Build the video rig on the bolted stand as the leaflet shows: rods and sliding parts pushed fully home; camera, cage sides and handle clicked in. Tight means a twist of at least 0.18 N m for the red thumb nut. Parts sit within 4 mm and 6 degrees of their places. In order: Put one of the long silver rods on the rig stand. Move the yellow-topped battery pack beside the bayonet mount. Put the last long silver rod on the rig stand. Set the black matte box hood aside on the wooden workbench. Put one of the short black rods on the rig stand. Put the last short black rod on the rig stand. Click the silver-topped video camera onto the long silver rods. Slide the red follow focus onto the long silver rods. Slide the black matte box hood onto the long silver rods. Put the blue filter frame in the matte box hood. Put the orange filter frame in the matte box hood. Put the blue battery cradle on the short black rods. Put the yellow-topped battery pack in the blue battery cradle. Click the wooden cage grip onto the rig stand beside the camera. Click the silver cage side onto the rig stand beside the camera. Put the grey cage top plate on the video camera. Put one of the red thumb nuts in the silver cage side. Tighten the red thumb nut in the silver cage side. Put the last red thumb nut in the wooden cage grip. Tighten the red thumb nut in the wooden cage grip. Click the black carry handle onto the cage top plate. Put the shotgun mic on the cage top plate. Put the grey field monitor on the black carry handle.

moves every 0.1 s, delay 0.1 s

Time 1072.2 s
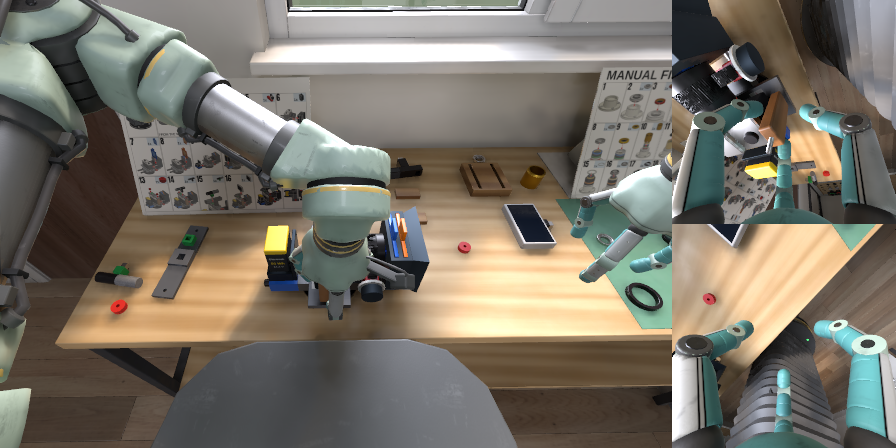C550 R596590311500600499519499402078t500453647i541523647m459524646e640540257 L497603306493599513507514401052t500530647i531482646m468482647e438521316 E499549

Lm504502500
L499493499
L499483499499500499500
L497477503495502497500
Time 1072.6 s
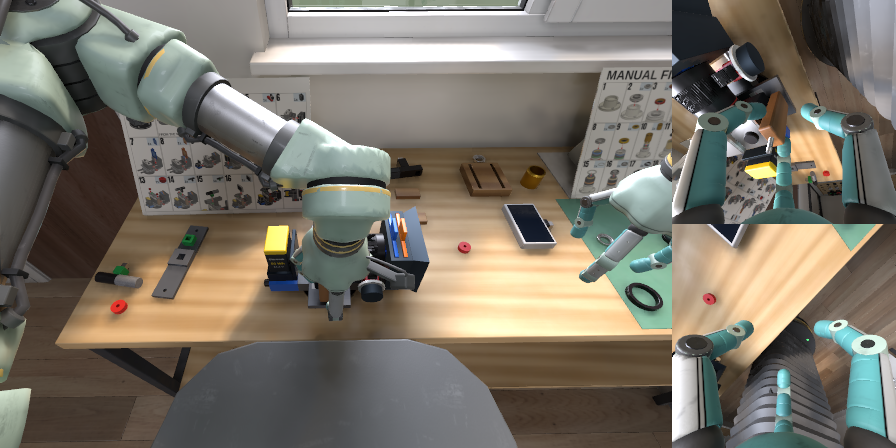C550 R596590311500600499519499402078t500453647i541523647m459524646e640540257 L497603306492599513507514401046t500531647i527484646m473484647e438520316 E499549

L495479508489505494500
L494485510488505493500
hold
hold
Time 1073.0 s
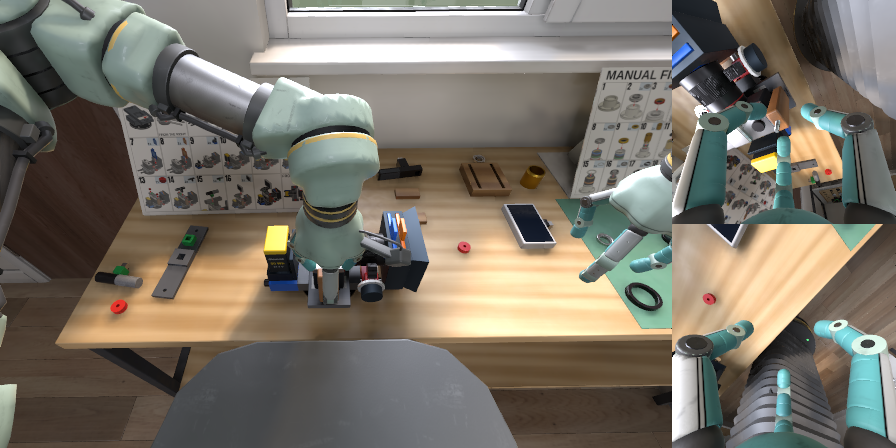C550 R596590311500600499519499402078t500453647i541523647m459524646e640540257 L496596308498600504503504400046t500531647i527484646m473484647e429519315 E499549

L500498499499501499500
hold
hold
hold
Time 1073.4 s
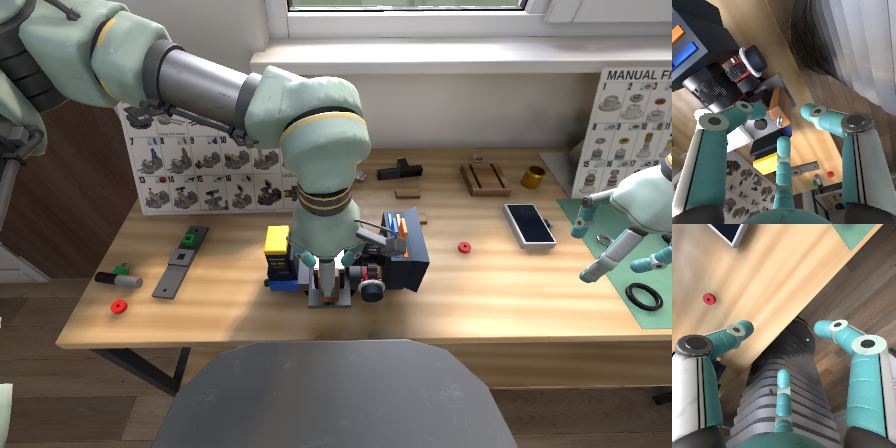C550 R596590311500600499519499402078t500453647i541523647m459524646e640540257 L496595309500600500501500400046t500531647i527484646m473484647e427520315 E499549

Lt500483500i488507501m512507501
hold
Li487507500m513508500
Li492505499m508505499
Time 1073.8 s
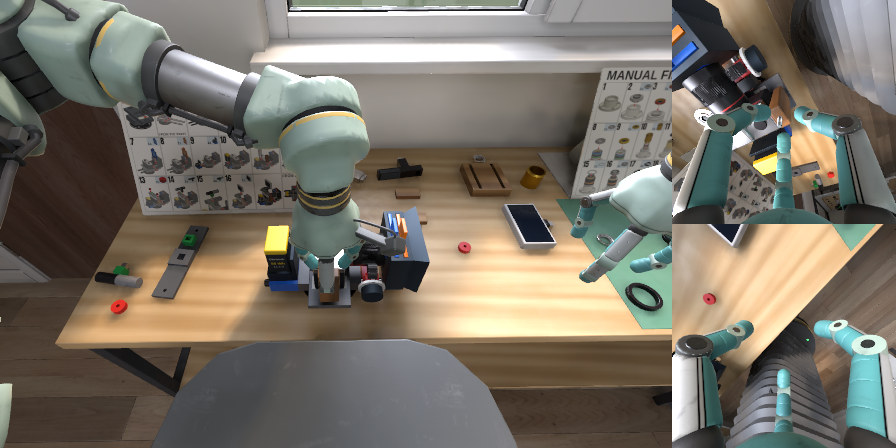C550 R596590311500600499519499402078t500453647i541523647m459524646e640540257 L496596309501600500501500400027t500519647i520489647m480488648e427520315 E499549

L499499499
hold
hold
hold
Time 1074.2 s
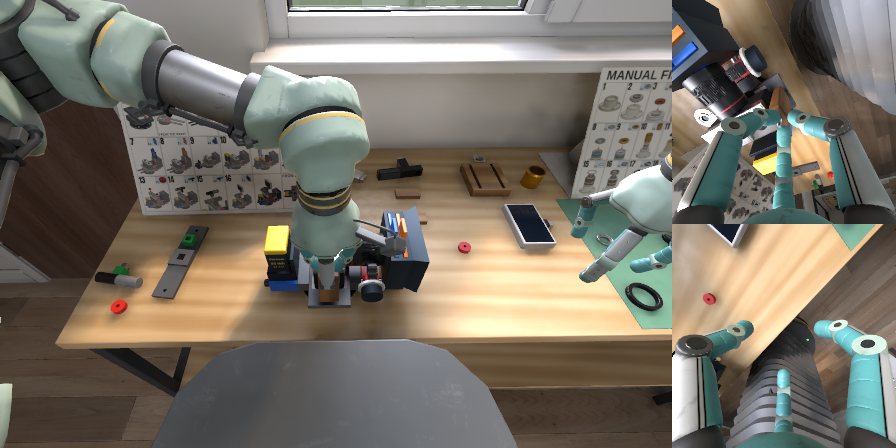C550 R596590311500600499519499402078t500453647i541523647m459524646e640540257 L496596309501600500501500400011t500514647i512493646m488493647e427520315 E499549

hold
L499503499
L499507499
L499511499
L499511499
L499513498m499498501
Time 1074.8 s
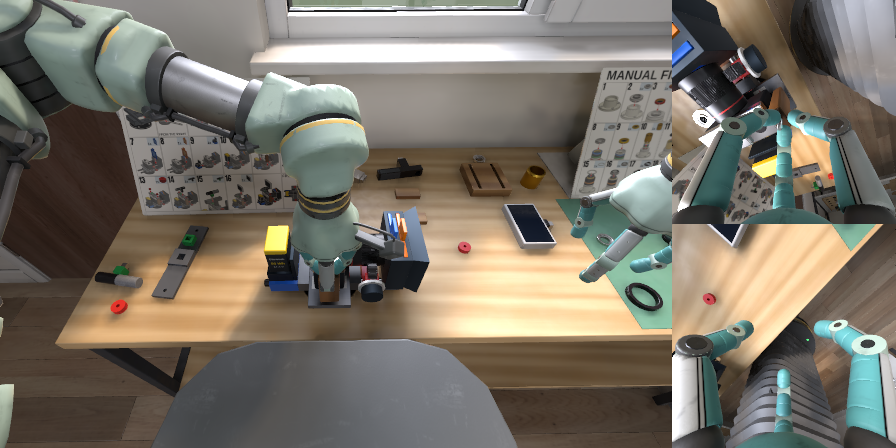C550 R596590311500600499519499402078t500453647i541523647m459524646e640540257 L496597309501600500501500400010t500514647i512494646m489494646e427521315 E499549

L499516498i500498501
L499516498499500501500i500497502m499496503
Li501496503m500494504
Li502495505m503493504
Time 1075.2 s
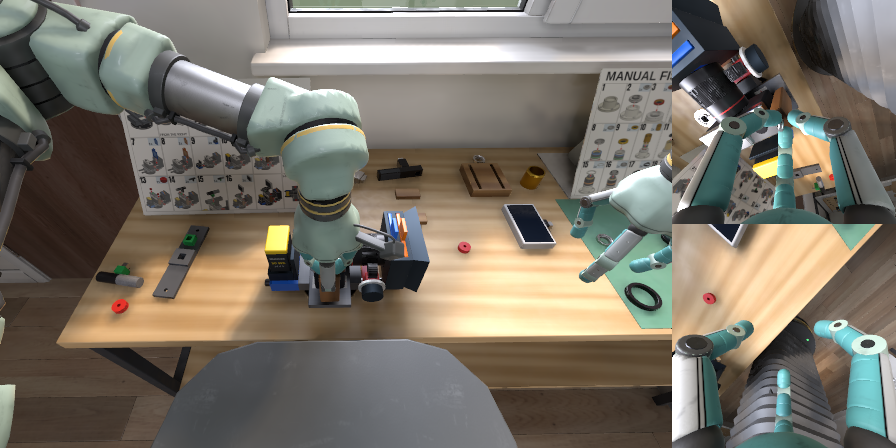C549 R596590311500600499519499402078t500453647i541523647m459524646e640540258 L496598310501600502502502400010t500514647i511495645m487495645e428522316 E499549

Li501494504m505493503
hold
hold
L498506498
L498495498
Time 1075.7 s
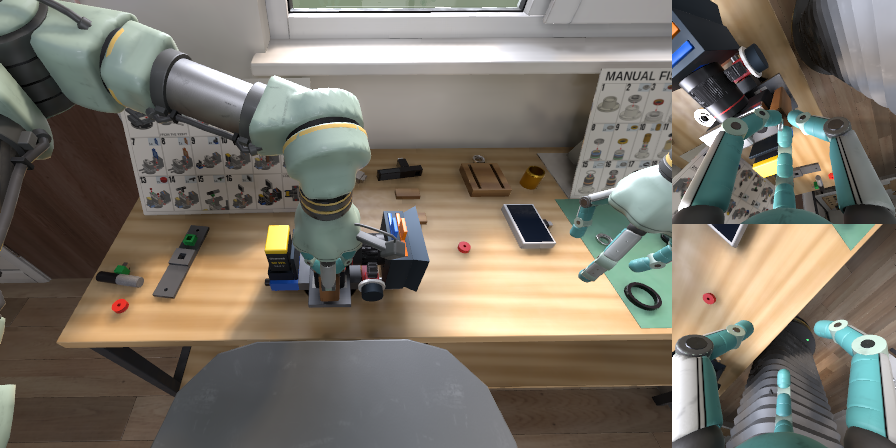C549 R596590312500600499519499402078t500453647i541523647m459524646e640540258 L496598310500600502502502400010t500514647i511494646m488495646e428521316 E499549

L499483498
L499471499i502501499m497502499
L499464498i501504498m496505499
L499465498i500503498m497504499
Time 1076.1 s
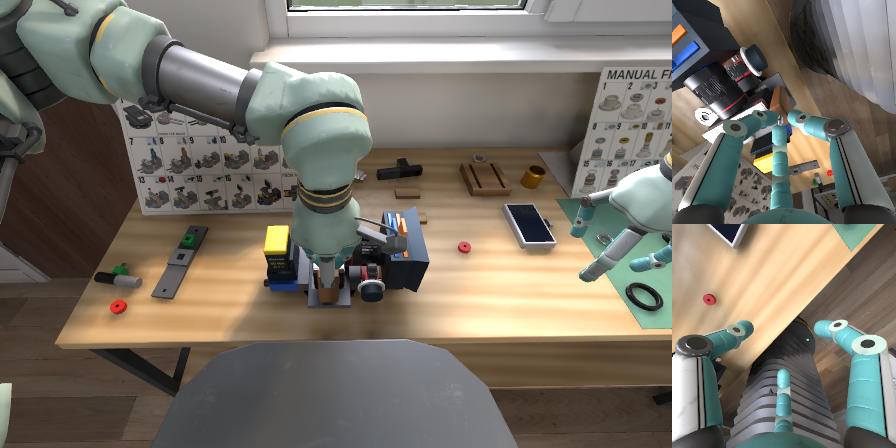C550 R596590311500600499519499402078t500453647i541523647m459524646e640540257 L496593309500600500502500400013t500514647i512490648m491489648e428518314 E499549

L499476498
hold
hold
hold
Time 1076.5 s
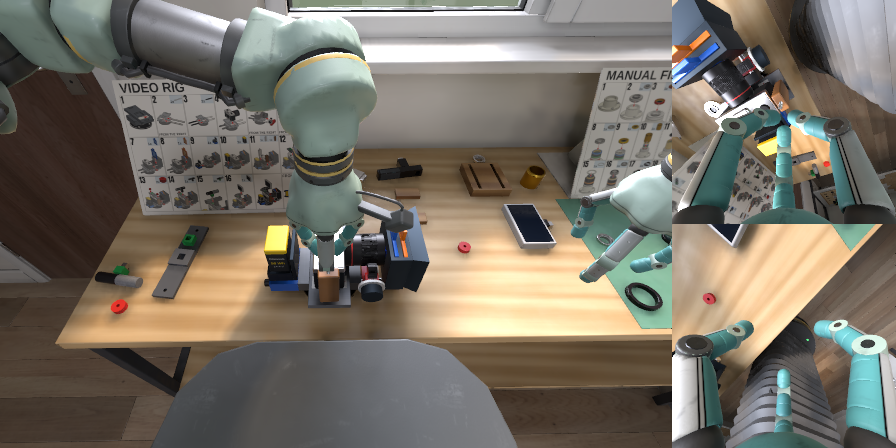C550 R596590311500600499519499402078t500453647i541523647m459524646e640540257 L496584309500600500502500400011t500514647i512493646m488493647e427512312 E499549

hold
hold
L499510501
L500520503
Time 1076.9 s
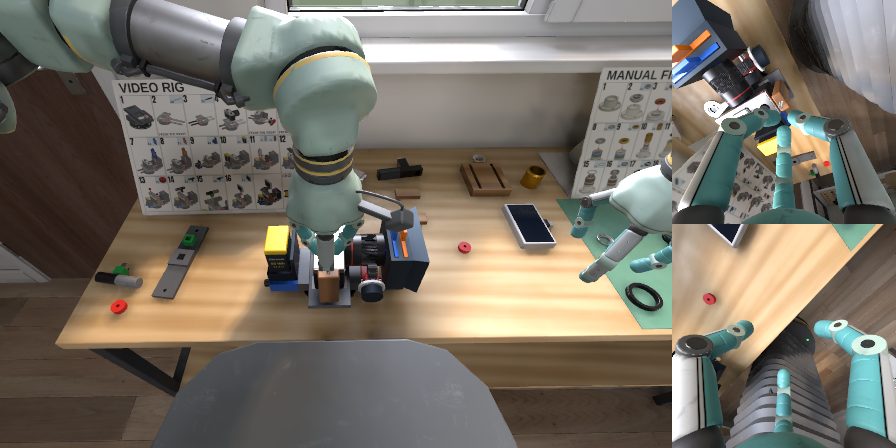C550 R596590311500600499519499402078t500453647i541523647m459524646e640540257 L496584309500600500502500400011t500514647i512493646m488493647e427512312 E499549

L499526504
L499525504
L499521502
L499517500
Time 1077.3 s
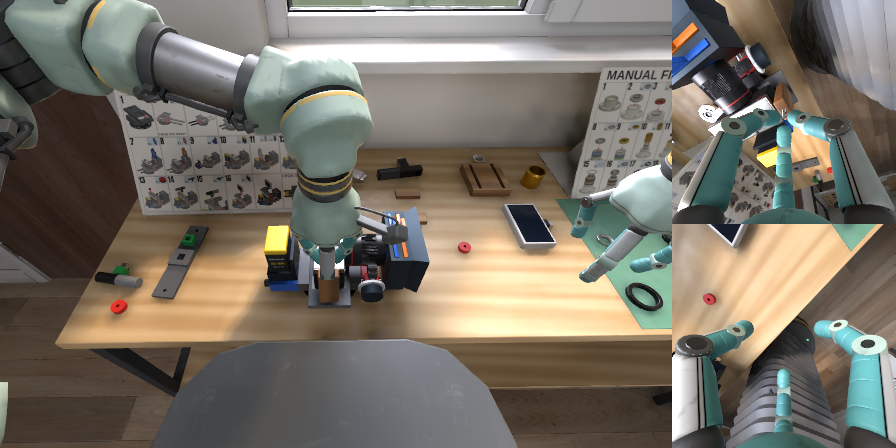C550 R596590311500600499519499402078t500453647i541523647m459524646e640540257 L496593311500600500502500400011t500514647i512493646m488493647e427517314 E499549

L499510498
hold
hold
L499500499
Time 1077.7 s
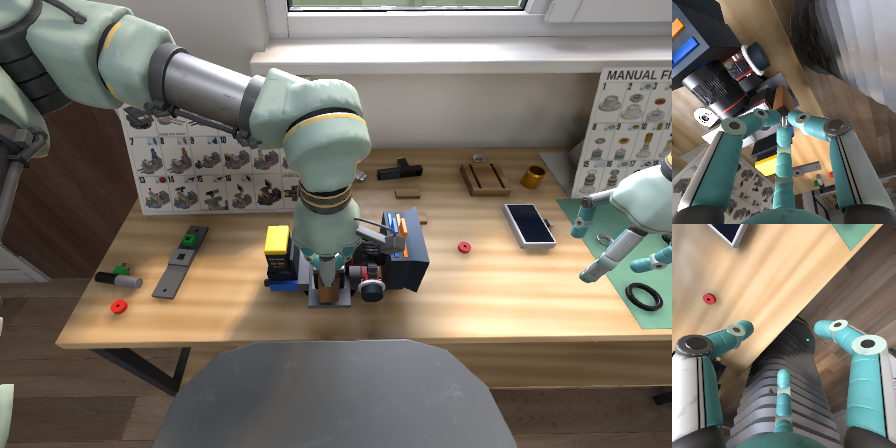C550 R596590311500600499519499402078t500453647i541523647m459524646e640540257 L496597311500600500502500400011t500514647i512493646m488493647e428520315 E499549

hold
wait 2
Lt500492499i494504499m506504499
hold
Lt500494499
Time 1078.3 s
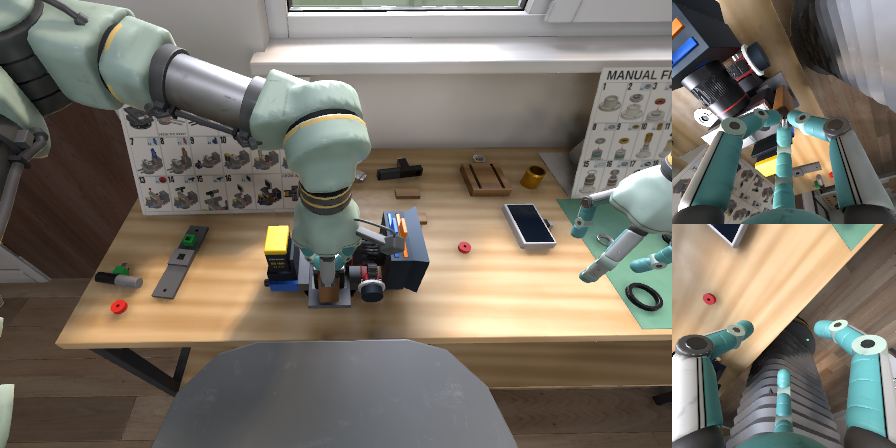C550 R596590311500600499519499402078t500453647i541523647m459524646e640540257 L496597311500600500502500400009t500512646i511494646m489494647e428521315 E499549

Lt500493498i496502499m504502499
Lt500490496i494503498m507503497
Lt500488495i492504497m509504495
Lt500486493i491505495m511506493
L499499500t500485492i489507494m513508492
Lt500485490i488508492m514509491
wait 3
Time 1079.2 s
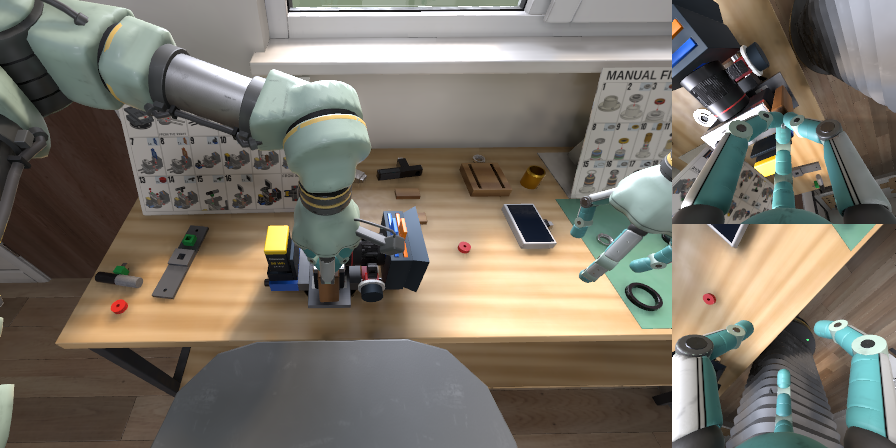C550 R596590311500600499519499402078t500453647i541523647m459524646e640540257 L496597310500600500502500400000t500508646i507496647m493495647e428521315 E499549

L499498500
L499497500
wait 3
Lt500512500i508496500m492496500
Lt500515498i511494499m489494499
Lt500513496
L499498499t500507500i506496501m494496501
Lt500498502i500500501m500500501
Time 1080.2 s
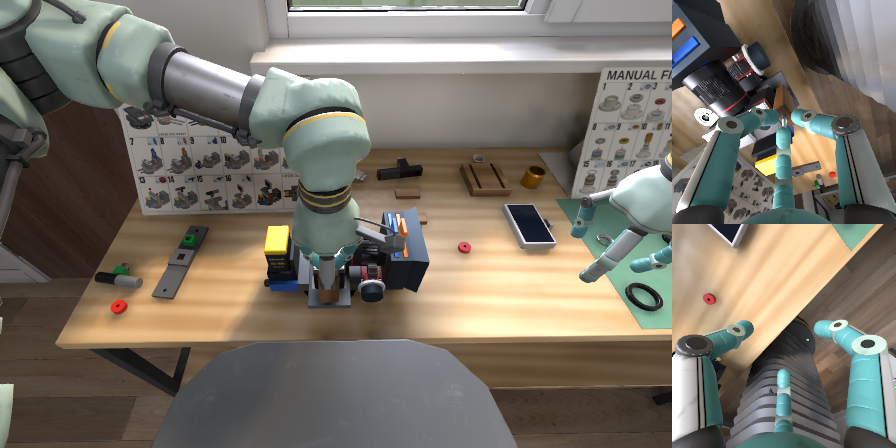C550 R596590311500600499519499402078t500453647i541523647m459524646e640540257 L496597311500600500502500400020t500520644i515491646m485491645e428520315 E499549

Lt500495503i497502501m503502501
Lt500494501
Lt500496501
Lm501501500
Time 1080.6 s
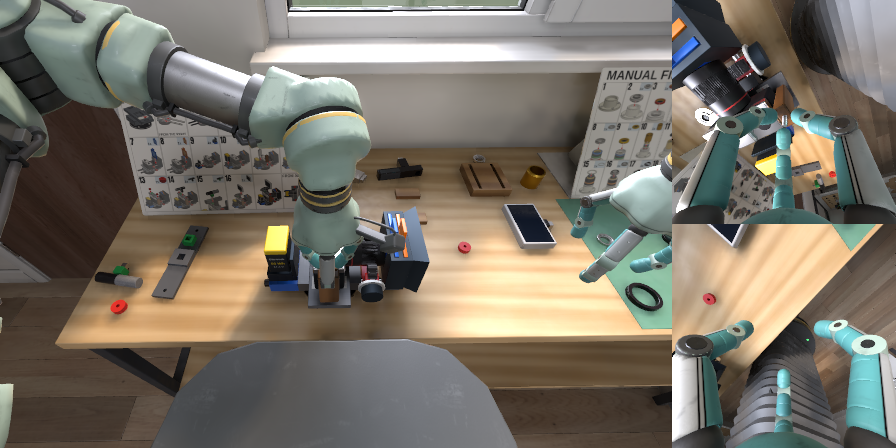C550 R596590311500600499519499402078t500453647i541523647m459524646e640540257 L496597311500600500502500400018t500517646i515492647m485491647e428520315 E499549

hold
hold
hold
L499489499
L499478499
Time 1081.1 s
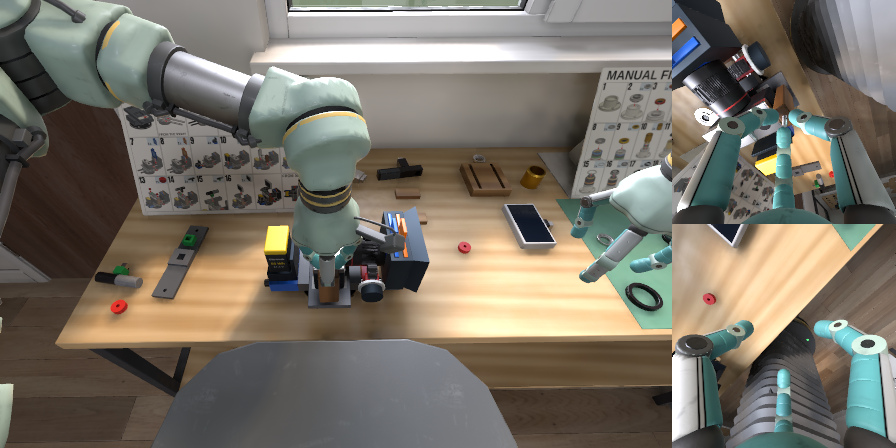C550 R596590311500600499519499402078t500453647i541523647m459524646e640540257 L496596311500600500502500400015t500515647i514492647m486492647e428520315 E499549

L499470499
L499470498
L499479499
L500488499
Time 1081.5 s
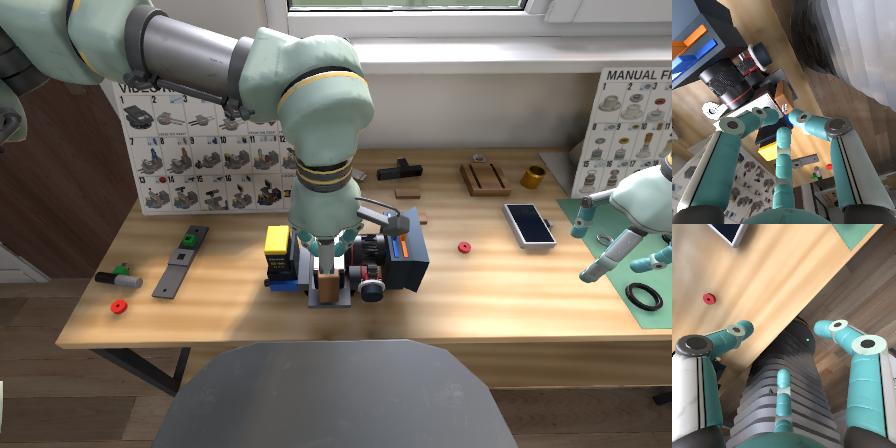C550 R596590311500600499519499402078t500453647i541523647m459524646e640540257 L496587311500600500502500400015t500515647i514492647m486492647e427515313 E499549

hold
hold
hold
L489500498500488500500
L478500498500476500500
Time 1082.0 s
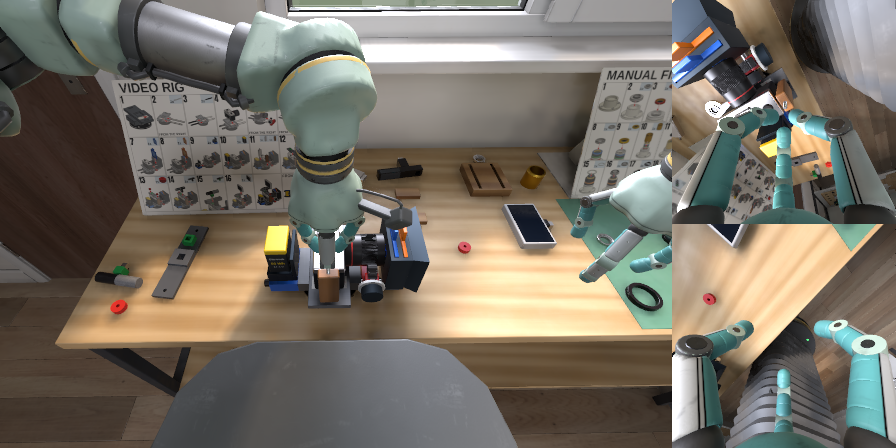C550 R596590311500600499519499402078t500453647i541523647m459524646e640540257 L496586311500600500502500400015t500515647i514492647m486492647e427513312 E499549

L465501498500462500500
L458501498501454500500
L454501498501449500500
L454501497500447500500
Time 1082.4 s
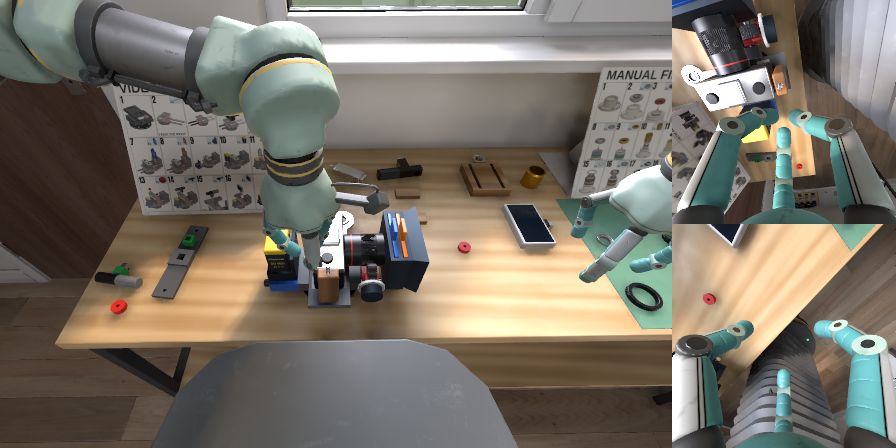C550 R596590311500600499519499402078t500453647i541523647m459524646e640540257 L486586310500600500539500408015t500515647i514492647m486492647e417515310 E499549

L454501497500446500500
L454501497500446500500
L453501497500446500500
L454501497500447500500
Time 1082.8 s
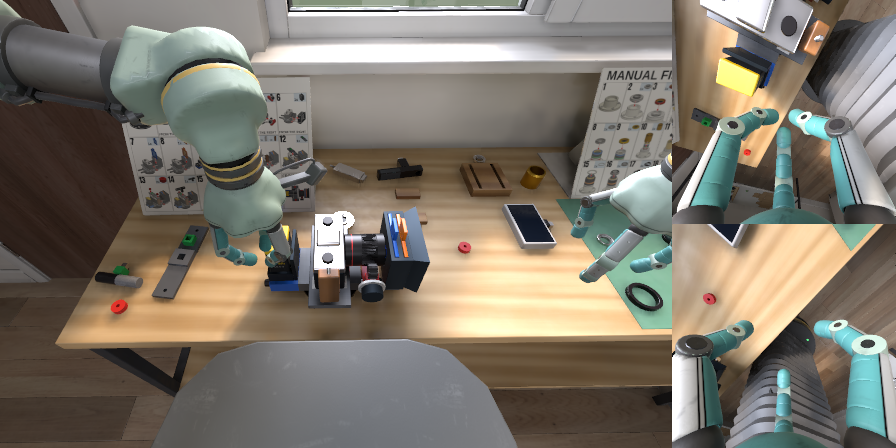C550 R596590311500600499519499402078t500453647i541523647m459524646e640540257 L470587310500600500587500450015t500515647i514492647m486492647e401518304 E499549

L454501497500447500500
L454501497500447500500
L453501498500446501500
L453501497500446501500
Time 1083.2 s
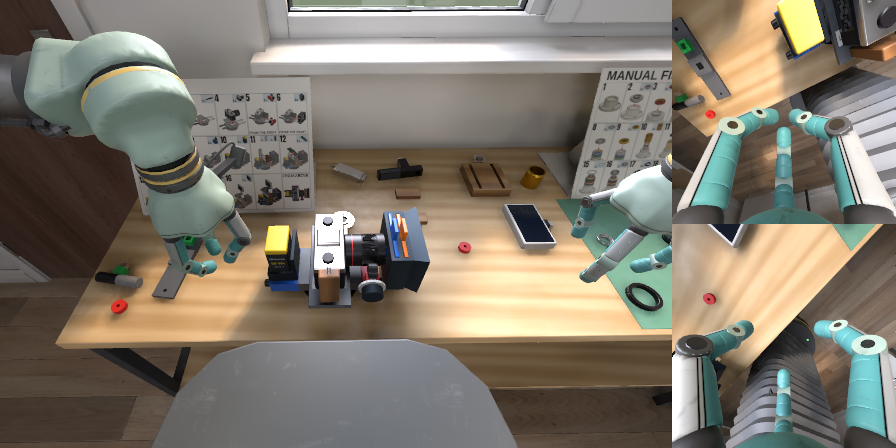C550 R597590311500600499519499402078t500453647i541523647m459524646e640540257 L454588309500600500599500513015t500515647i514492647m486492647e386522295 E499549

L454501498500446501500
L454501497500447500500
L454501498500447500500
L454501497500447500500
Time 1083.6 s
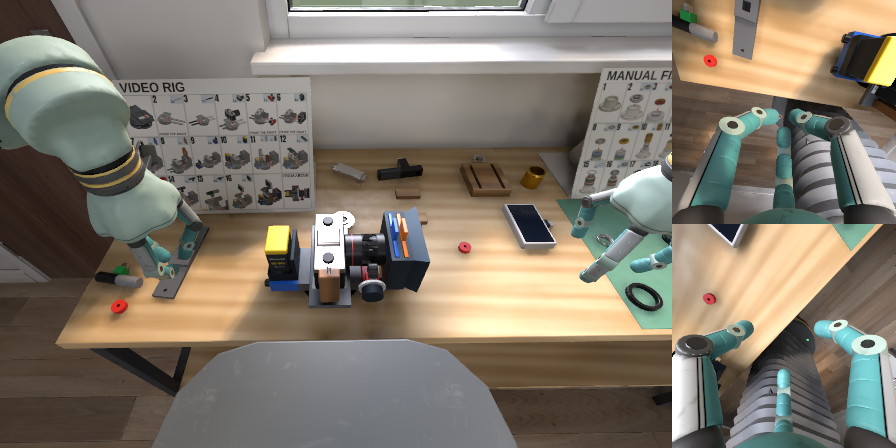C550 R597590311500600499519499402078t500453647i541523647m459524646e640540257 L438588309500600500570500571015t500515647i514492647m486492647e373527283 E499549

L454501498500446501500
L454501497500446501500
L454501498500446501500
L454501497500447500500
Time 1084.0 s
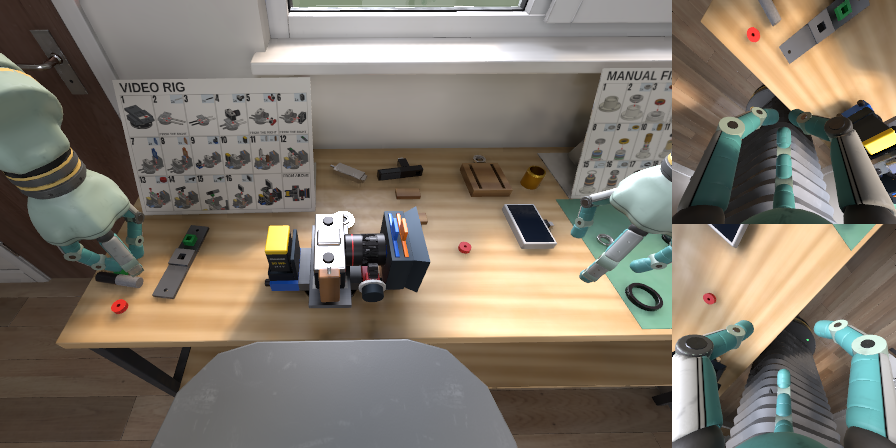C550 R597590311500600499519499402078t500453647i541523647m459524646e640540257 L422589308500600499512501599015t500515647i514492647m486492647e364533270 E499549

L454501497500447500500
L455501498500448500500
L460500498500454501500
L467500498500462501500
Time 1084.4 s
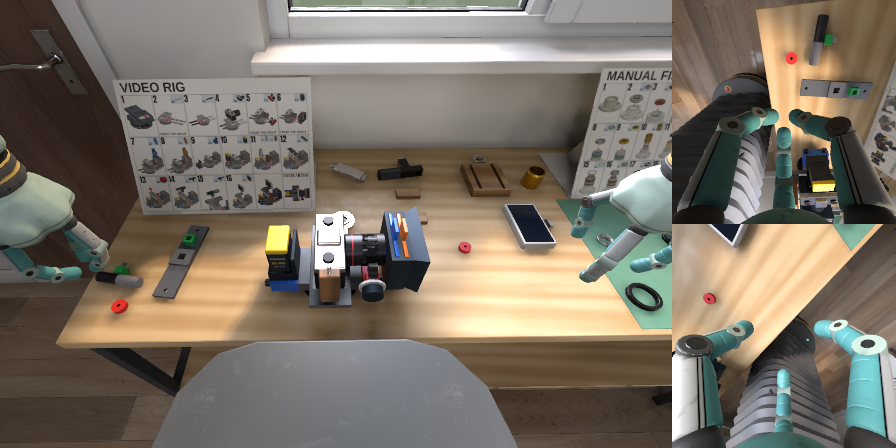C550 R597590311500600499519499402078t500453647i541523647m459524646e641540257 L406590308501600499449501586015t500515647i514492647m486492647e358538257 E499549

L480500498500476501500
hold
L498499499
hold
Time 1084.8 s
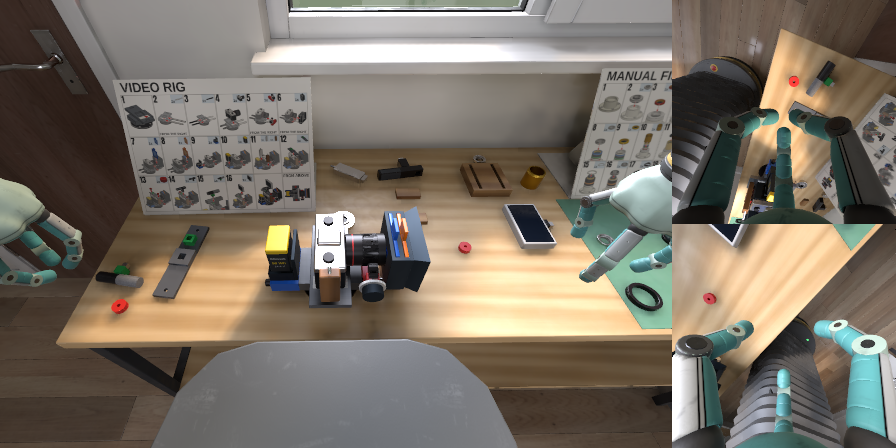C550 R597590311500600499519499402078t500453647i541523647m459524646e641540257 L397590307500600499423501563015t500515647i514492647m486492647e356540251 E499549

L500498499500500500500
B500500499
B502496491
B505490476
B509483459
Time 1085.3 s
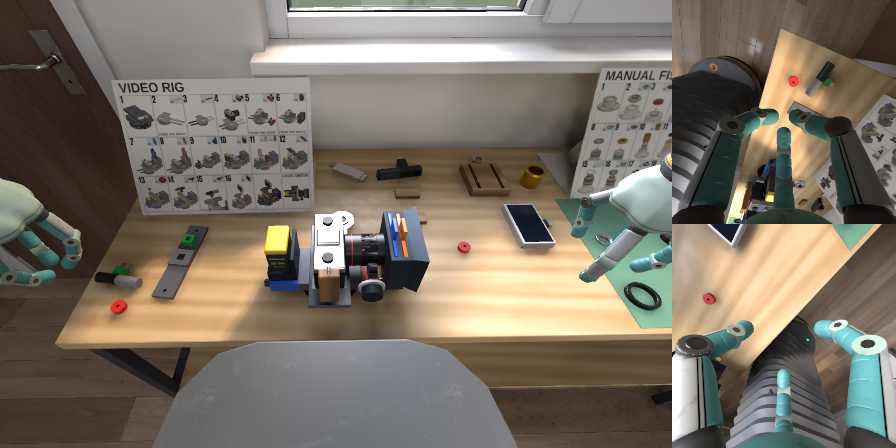C549 R597590311501600499519499402078t500453647i541523647m459524646e641540258 L397590308501600499422501563015t500515647i514492647m486492647e357540252 E499549

B512477446
B514473436
B514471431
B514471431
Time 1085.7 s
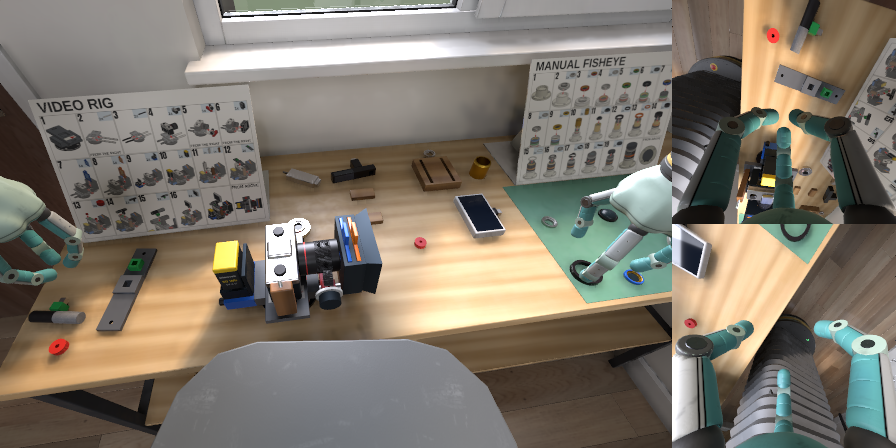C550 R597590311500600499519499402078t500453647i541523647m459524646e641540257 L398590308500600499422501563015t500515647i514492647m486492647e357540252 E499549

B513473436
B511477446
B508483459
L498500499 B505490476
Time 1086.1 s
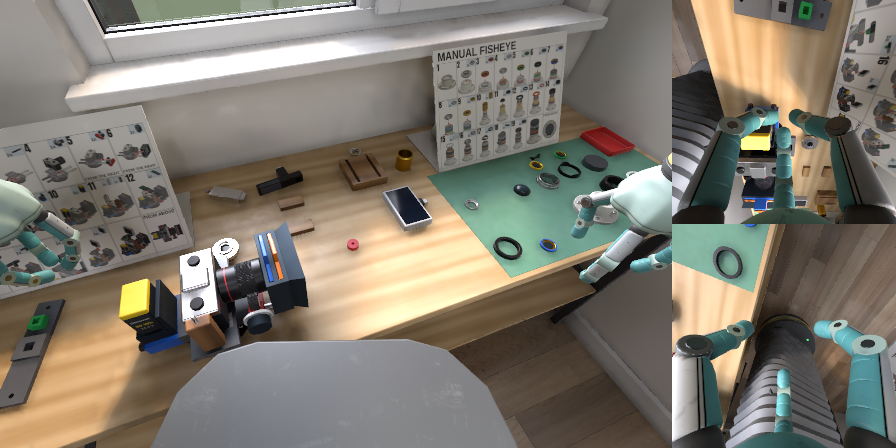C550 R596590311500600499519499402078t500453647i541523647m459524646e640540257 L397590307500600499422501563015t500515647i514492647m486492647e355540251 E499549

hold
hold
hold
hold
